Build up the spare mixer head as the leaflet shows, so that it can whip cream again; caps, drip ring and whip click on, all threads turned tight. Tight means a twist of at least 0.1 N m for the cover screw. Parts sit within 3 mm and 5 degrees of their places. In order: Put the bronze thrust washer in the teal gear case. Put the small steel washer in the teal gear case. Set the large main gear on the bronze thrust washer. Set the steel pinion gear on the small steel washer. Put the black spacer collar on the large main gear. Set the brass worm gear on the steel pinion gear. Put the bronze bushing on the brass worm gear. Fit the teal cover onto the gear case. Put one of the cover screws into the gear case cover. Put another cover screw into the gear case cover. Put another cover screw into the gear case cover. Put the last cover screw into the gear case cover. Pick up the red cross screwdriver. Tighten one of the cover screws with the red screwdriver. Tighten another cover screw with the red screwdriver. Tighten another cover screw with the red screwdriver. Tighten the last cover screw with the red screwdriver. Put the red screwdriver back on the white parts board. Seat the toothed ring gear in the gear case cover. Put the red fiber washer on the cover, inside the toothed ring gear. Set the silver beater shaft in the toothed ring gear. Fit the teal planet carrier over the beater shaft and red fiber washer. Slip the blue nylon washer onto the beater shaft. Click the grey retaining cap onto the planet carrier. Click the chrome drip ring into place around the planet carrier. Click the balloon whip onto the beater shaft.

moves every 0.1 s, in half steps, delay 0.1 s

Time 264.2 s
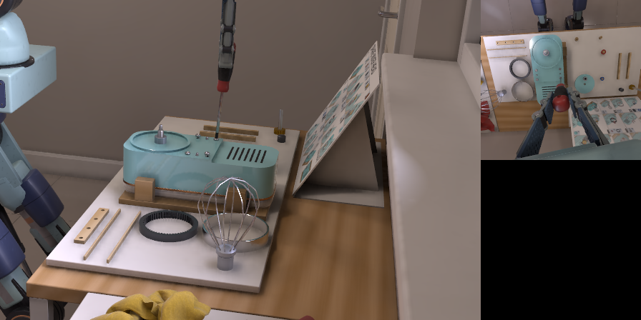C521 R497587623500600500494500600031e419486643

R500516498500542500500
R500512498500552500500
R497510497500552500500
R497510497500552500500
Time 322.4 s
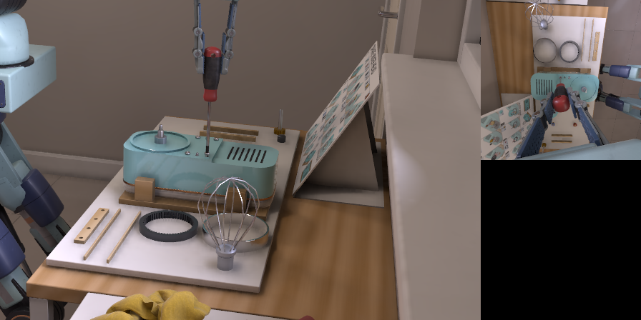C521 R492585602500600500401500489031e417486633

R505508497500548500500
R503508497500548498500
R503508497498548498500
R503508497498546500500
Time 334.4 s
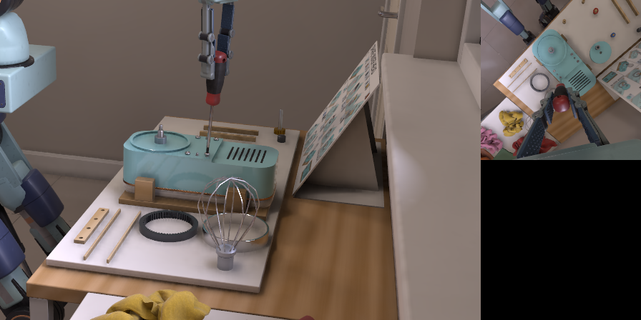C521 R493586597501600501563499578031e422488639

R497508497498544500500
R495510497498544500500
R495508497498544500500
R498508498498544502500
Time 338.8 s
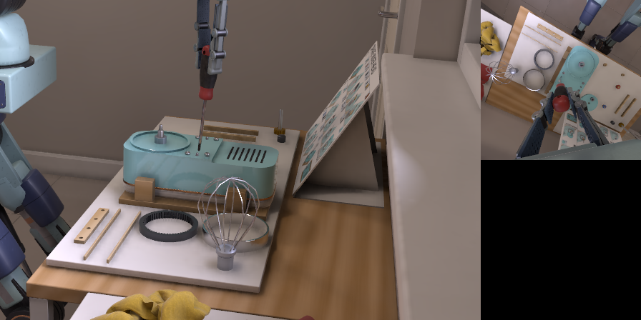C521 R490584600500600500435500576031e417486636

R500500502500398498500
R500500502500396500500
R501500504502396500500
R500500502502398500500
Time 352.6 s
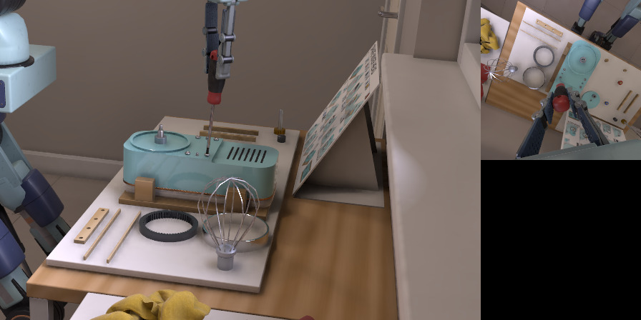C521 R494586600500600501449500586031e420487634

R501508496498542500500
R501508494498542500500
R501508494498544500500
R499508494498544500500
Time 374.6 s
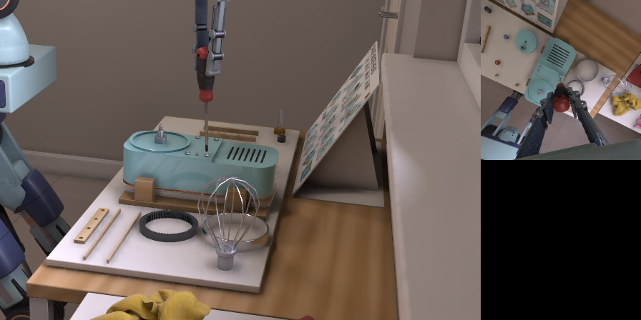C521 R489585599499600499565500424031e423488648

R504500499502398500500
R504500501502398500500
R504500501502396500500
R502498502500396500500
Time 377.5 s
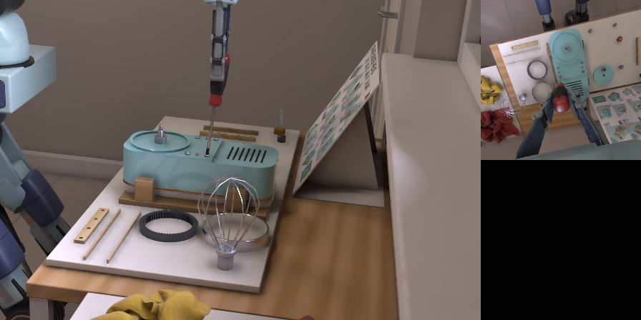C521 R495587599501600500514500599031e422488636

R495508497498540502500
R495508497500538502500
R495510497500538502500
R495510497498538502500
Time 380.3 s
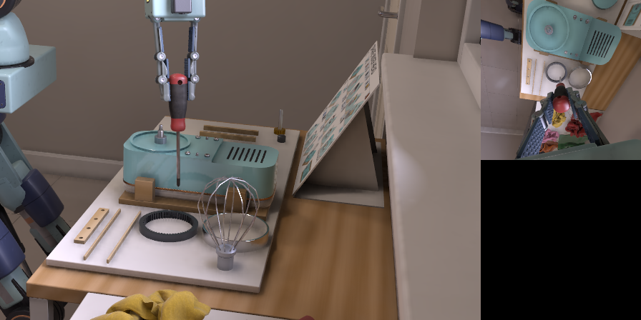C521 R475596581509596475595500531031e411483643

R431552442470538496500
R434552443471538498500
R436550445471538500500
R441544450474534502500
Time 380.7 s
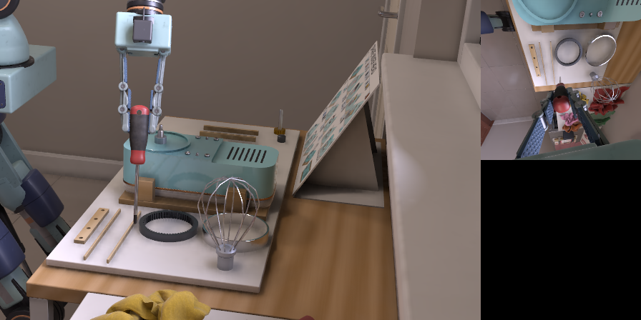C521 R461608568501589454600500503031e417485648

R454532461480526501500
R469522472486516501500
R484510485492508502500
hold
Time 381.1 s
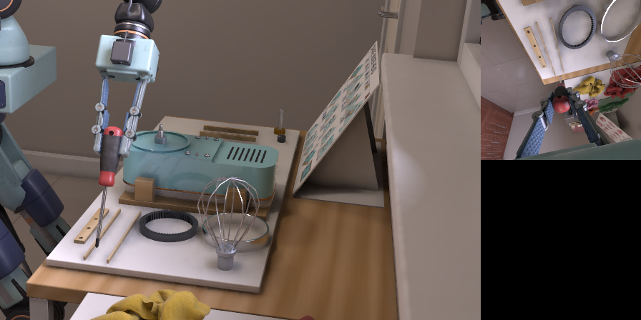C521 R452614561492582444599500486031e432494656

hold
R500512500
R502526500
R502530502
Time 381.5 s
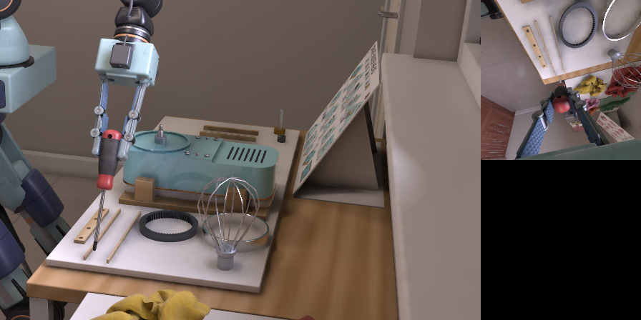C521 R452616560492582444599500485031e434496656

R503528505502500500500
R504526516510500498500
R504524526518500496500
R504534534526500496500
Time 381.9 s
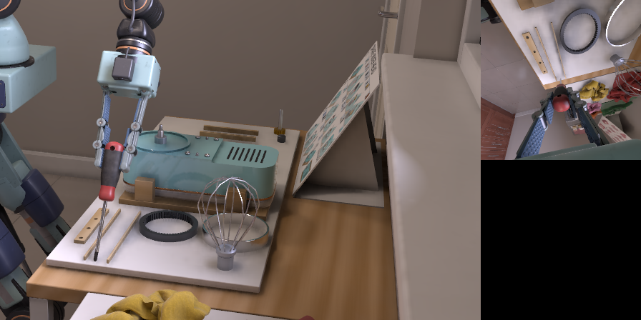C521 R453622563492584446599500485031e437499655

R504544538532500495500
R505554542538502494500
R505558540539500493500
R504562536541500493500
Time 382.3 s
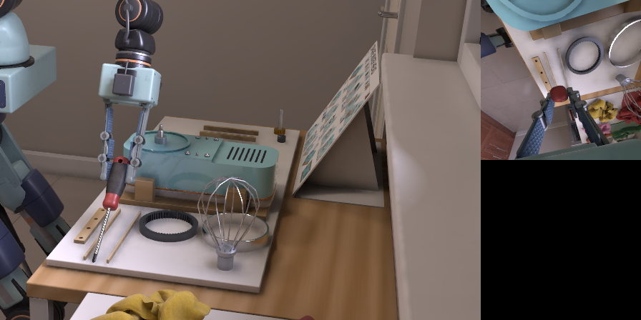C521 R454631571495593465599500485032e433495641

R505562530539500493500
R503560524538500494500
R502552518534500494490
R502544510529500493490
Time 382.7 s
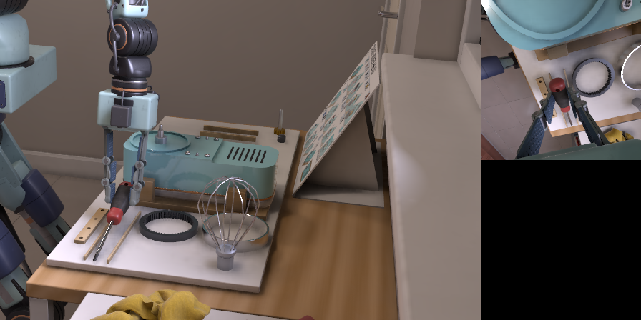C521 R455644576498599488599500486032e431498620

R501532506521500495490
R501516504512500497490
hold
hold
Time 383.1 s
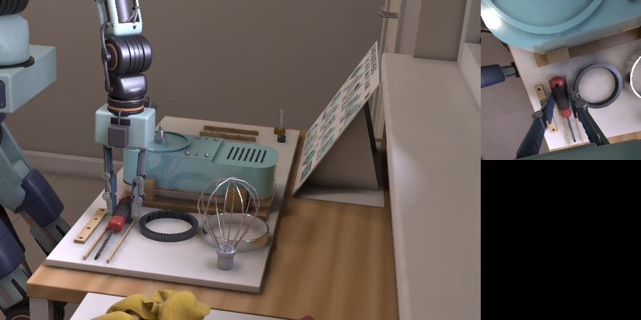C521 R455649577500600499599500486031e429502607

R498502500
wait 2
R500504500
R500508500
hold
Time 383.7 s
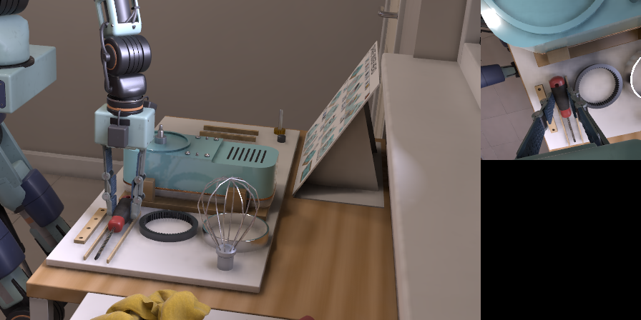C521 R455649577500600499599500486031e429502607

hold
R500500500500500500500
R500500500502500500500
hold
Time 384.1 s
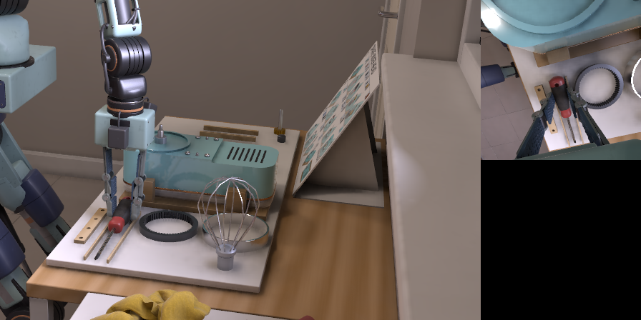C521 R455650577500600499599500486031e429502607

hold
hold
hold
R500500500502500500510
R500500500502500500506
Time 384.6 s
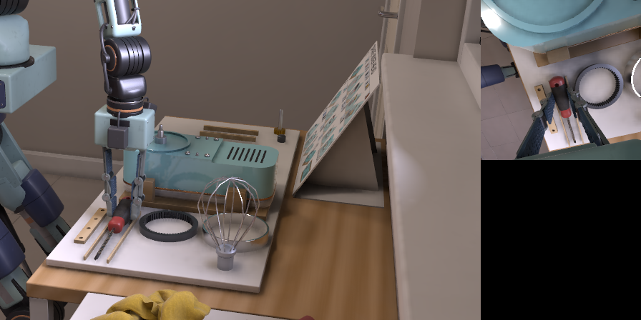C521 R455650577500600499599500486031e429502607

hold
hold
R500494500
R500476500
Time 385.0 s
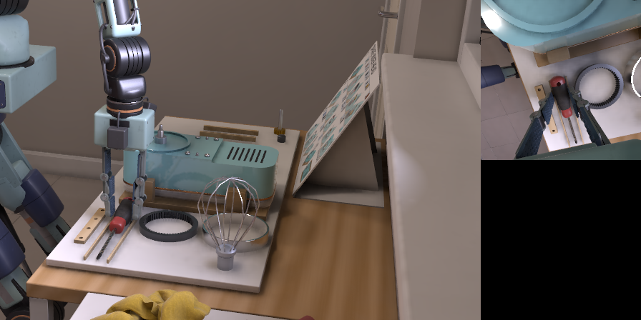C521 R455650577500600500599500486037e428502606

R504462499500506500540
R514460497500516500540
R525470494500528500540
R542480488500548500540
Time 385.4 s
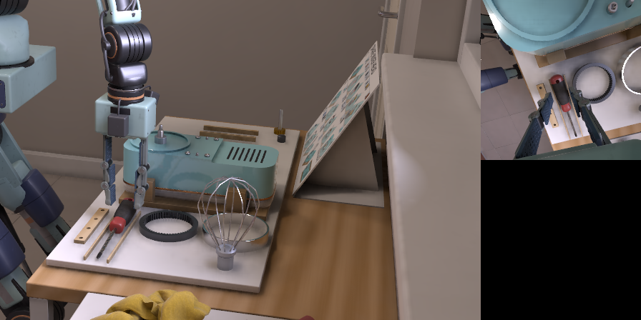C521 R456643577500600500598500480046e426499610

R552490486500560502540
R557498487500564502540
R553504488500562500534
R546512487500554500500
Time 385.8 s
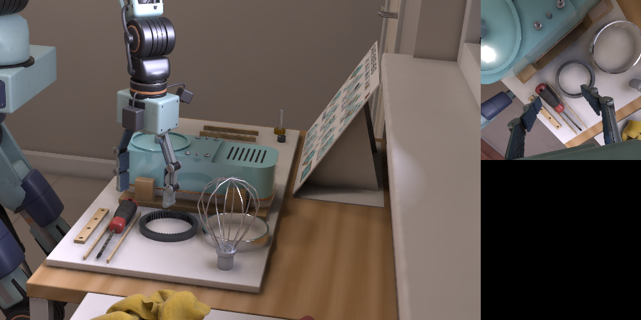C521 R467640575500600500581501442101e433501615

R539516489498544500500
R529516493498534498500
R518510496500522498500
R509504496
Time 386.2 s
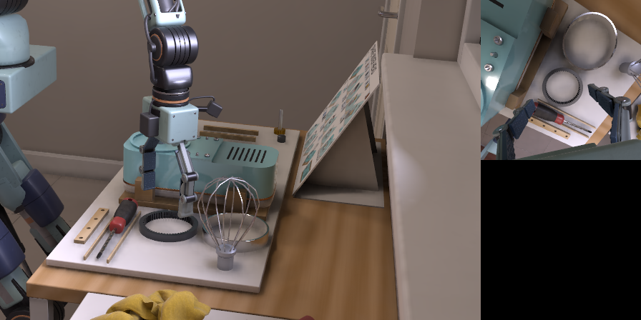C521 R476643573500600500556501417121e440507617

hold
hold
hold
R500514502
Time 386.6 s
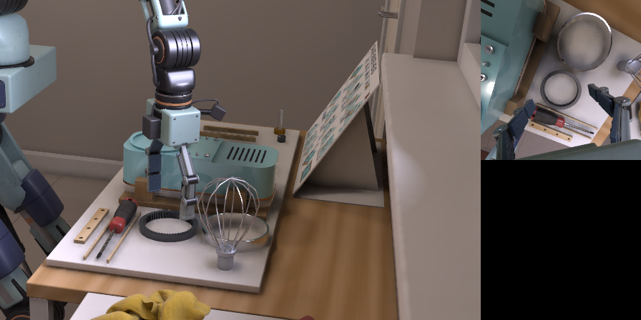C521 R477643572500600500553500415120e441508616

R498530502
R498534500
R500530498
R500526500
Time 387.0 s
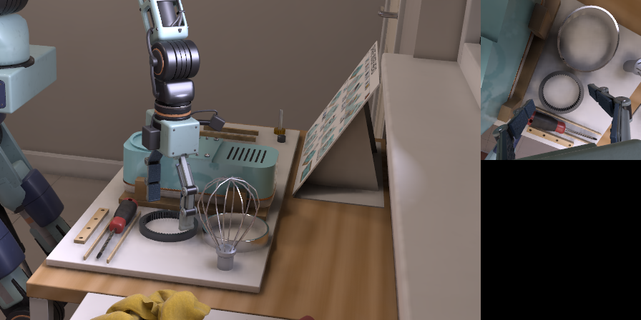C521 R477649573500600500553500415121e443511615

R500520500
R500512500
hold
hold
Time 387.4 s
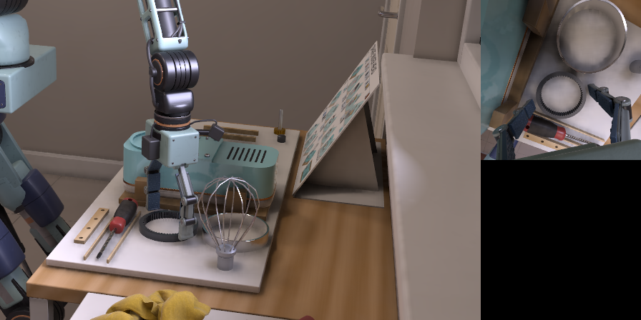C521 R477653573500600500553500415121e445514613

R500498500500502500479
hold
hold
hold
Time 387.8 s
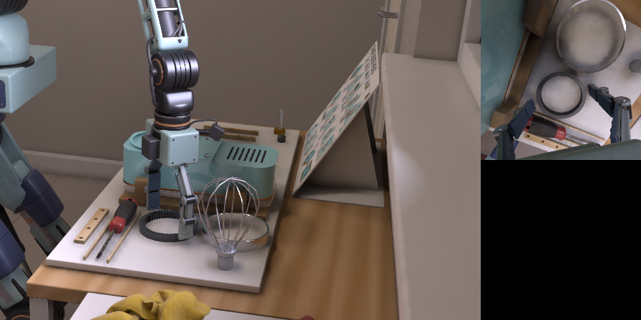C521 R477653573500600500552500415120e445514614

hold
hold
hold
hold
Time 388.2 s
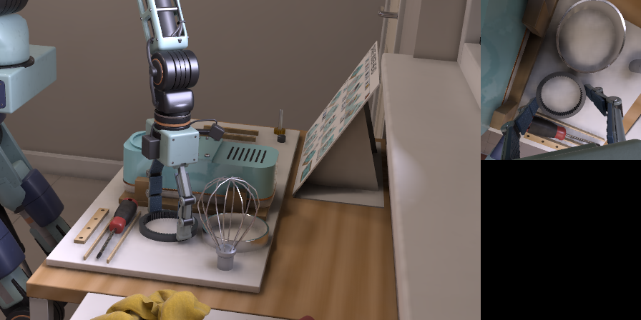C521 R477653572500600500552500415107e445514614

hold
R500500500500500500490
hold
hold
hold
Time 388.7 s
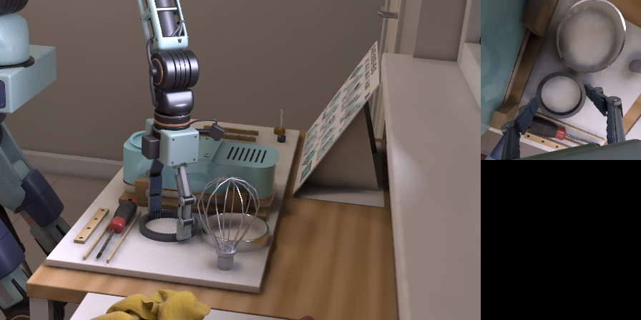C521 R477653573500600500552500415107e445514614

hold
R500480500
R500460500
R499444506
R499438513
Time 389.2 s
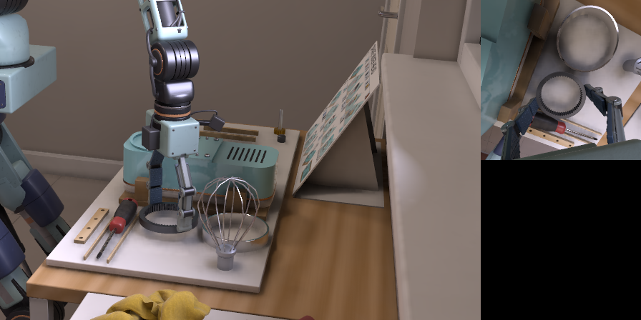C521 R477647573501600500552500415107e443511615

R497422523e465450535
R493412534e456444541
R491410543e451444548
R491414551
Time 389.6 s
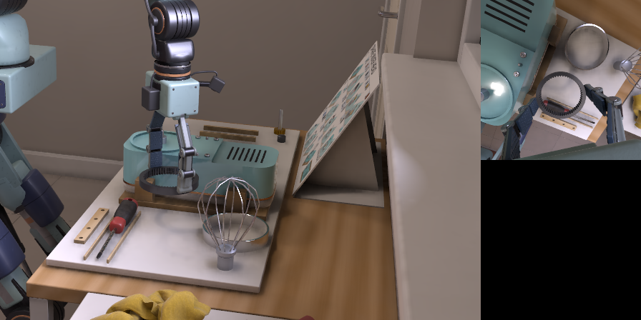C521 R475630579501600500552500415107e435500623

R486426567500498502500
R484442582
R481462590
R482480594500500502500
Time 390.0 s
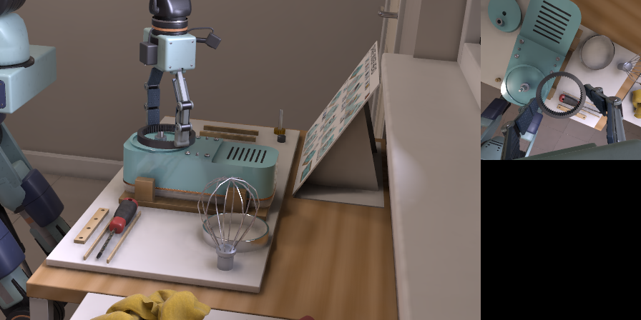C521 R472615594501600500553499415107e423489634

R483512588
R484536575
R490542554
R493530534
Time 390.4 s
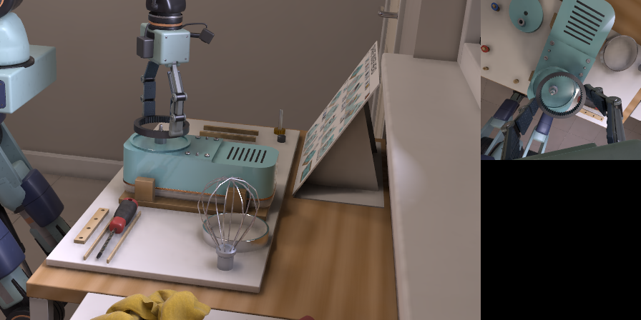C521 R468619612500600500553500415107e417485642

R495516515
R497504505
hold
hold
hold
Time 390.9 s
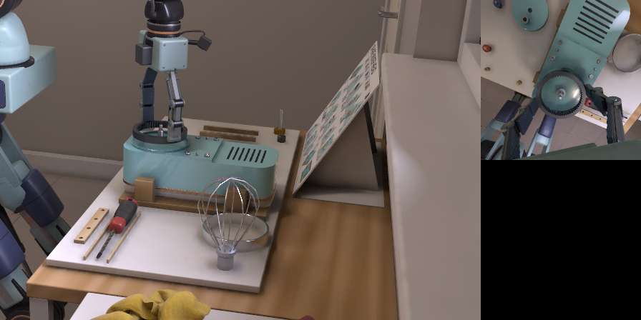C521 R467623615500600500553500415107e419486643

R502502500497500505500
R502506502495500507500
R500510502
R500510500
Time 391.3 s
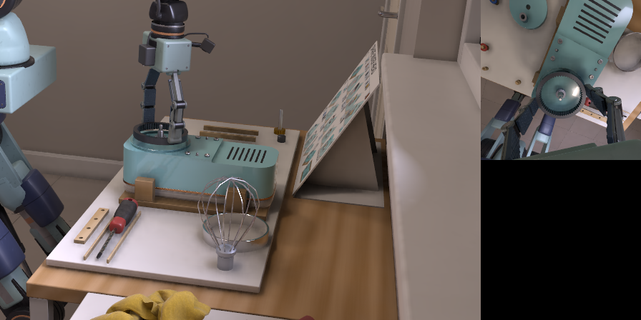C521 R468624615497600498553500415107e421487644

R500506502
R502502502
R502500502
R502500502
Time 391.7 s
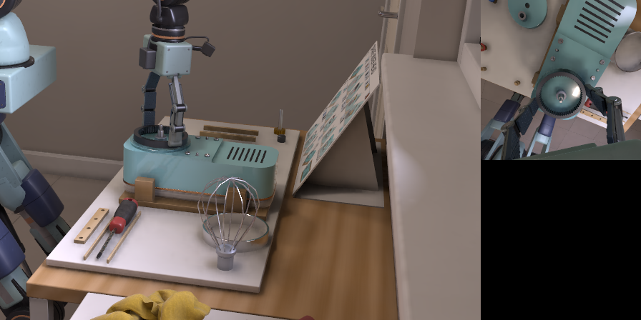C521 R468625616497600498553500415107e423488644

R502502500502500498500
R502504500503500495500
R500504500503500495500
R500504500503500495500
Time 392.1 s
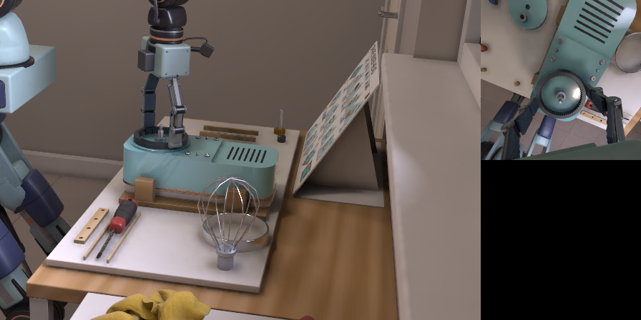C521 R468626615499600500553500415107e423488643

hold
hold
hold
R500500500500500500510
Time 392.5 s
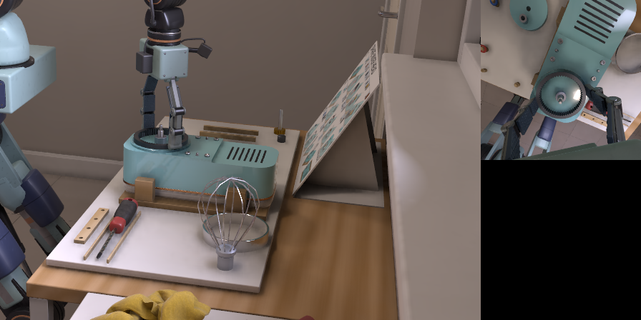C521 R468627615500600501553500415107e422488642

R500500500502500500509
hold
R500500500500500500500
R500488502
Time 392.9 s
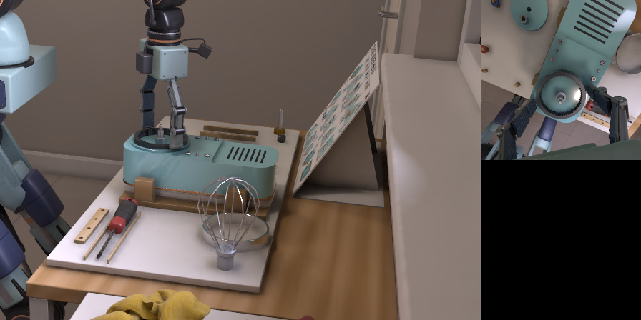C521 R468627615501600501553501415116e422488642

R501468504
R501448514500498500500
R504438534
R509450557500496500460
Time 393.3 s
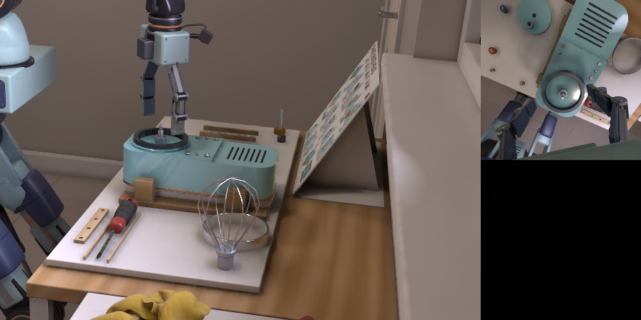C521 R468618618501600501554501416116e417485643

R514482579500494500460
R514514591500494502460
R515534593498494502460
R513542593500492500460
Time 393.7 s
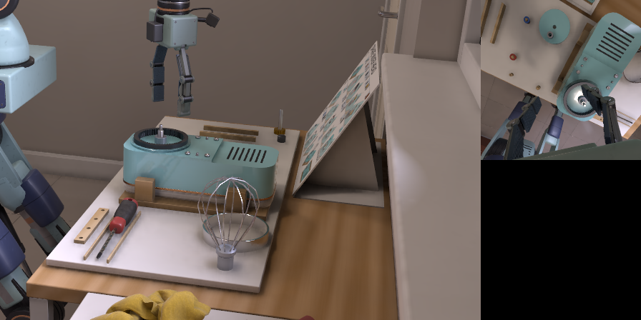C521 R471616635500600501557500418089e412483649

R512544590500494500460
R514544587500494500473
R516546589502494500500
R514546587502494500500
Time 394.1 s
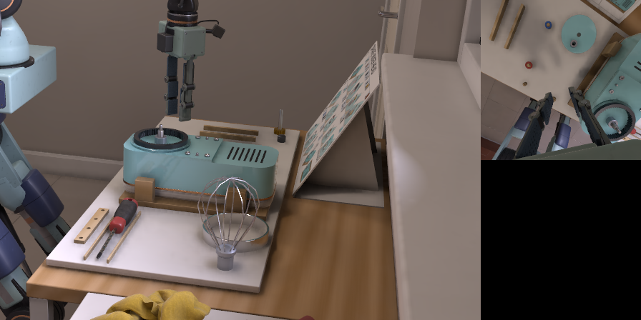C521 R474626655500600500561500421041e419487657

R514546589502492500500e535528539
R513544585500494500500e534530540
R512542581500494498500
R509536568
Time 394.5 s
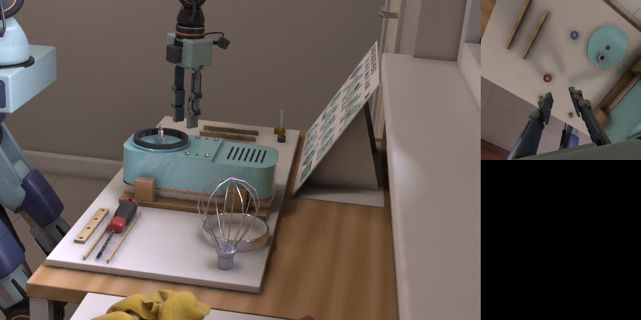C521 R477636674499600500565500424041e427494667

R507526548502496500500
R504514528
R503506512
hold
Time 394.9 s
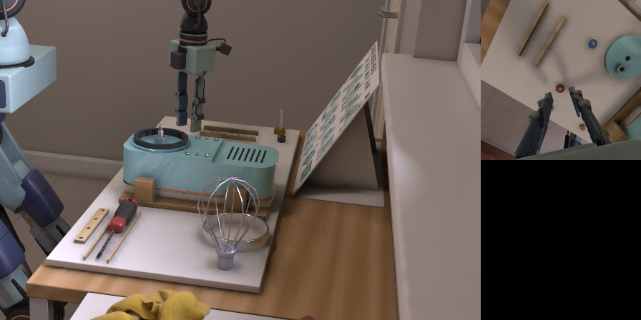C521 R478641683499600500567500425041e431499674

hold
hold
R500514500
R500528500
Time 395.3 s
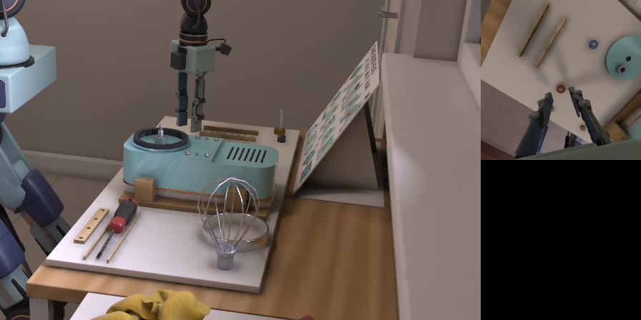C521 R478641684500600500567500425041e431499674

R500534500
R500532500
R500526500
R500520500
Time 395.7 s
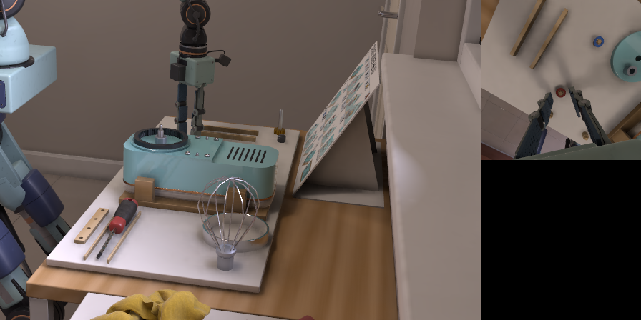C521 R478648684500600500567500425041e435503675

R500510502
hold
R500500500
R500500500500500498478
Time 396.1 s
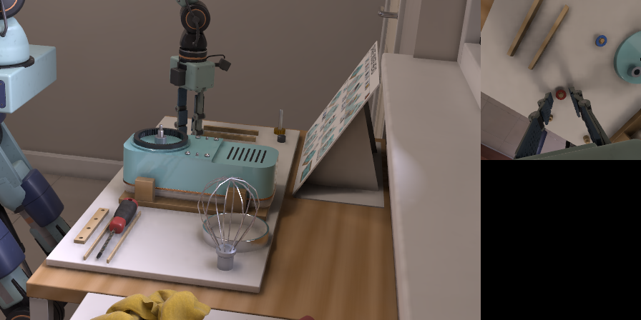C521 R478650684500600500567500425041e437505676

hold
R500500500500500500500
hold
hold
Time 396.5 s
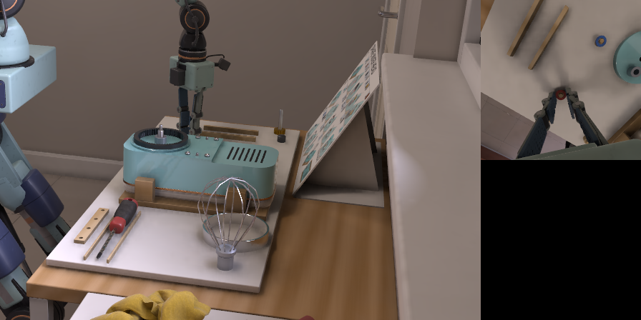C521 R478650684500600500567500425024e437504676

hold
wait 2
R499480494
R496458484
R494448456
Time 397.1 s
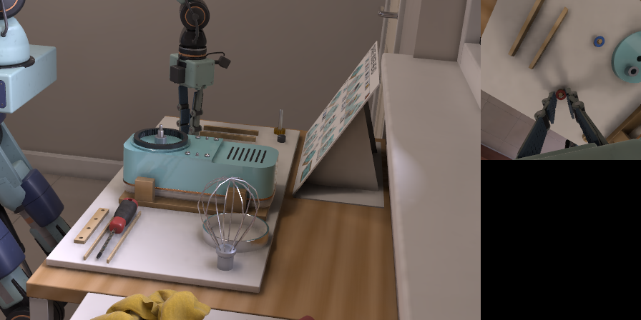C521 R478647683500600500567500425023e436503675

R490450430
R486448411
R483446407
R485444405
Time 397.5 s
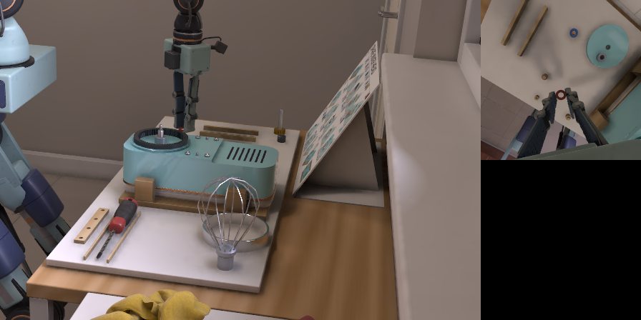C521 R475636667501600501567500425024e429494666

R487444405
R487446405
R485448405
R485448405
